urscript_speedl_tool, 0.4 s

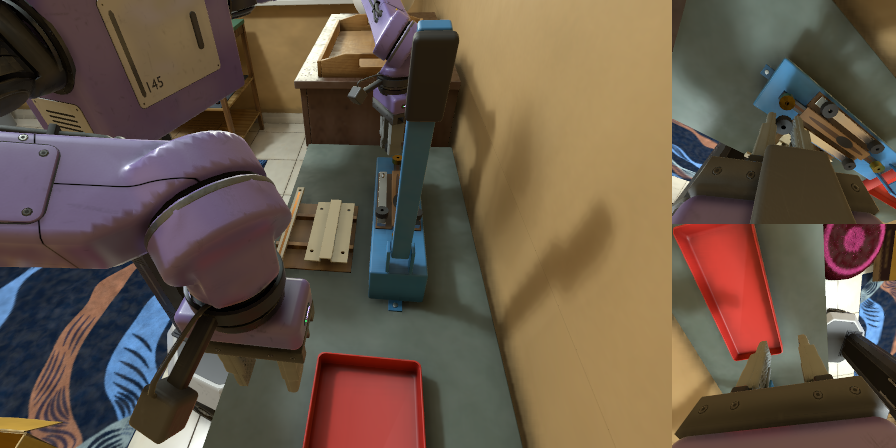R -80 339 159, 0 100 0, -99 0 13, 40. L 103 391 679, 0 100 0, 34 0 -94, 24. Base. Camera 524, -3 67 74, 100 4 0

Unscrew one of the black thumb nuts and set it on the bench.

speedl(in_tool([0.000, 0.000, 0.000, 0.00, 0.00, 0.00]), a=5) # right
rq_move(147) # right
speedl(in_tool([0.085, -0.136, 0.012, 0.01, 0.00, 1.89]), a=5) # left
rq_move(204) # left
set_base([0.000, 0.000, 0.000])
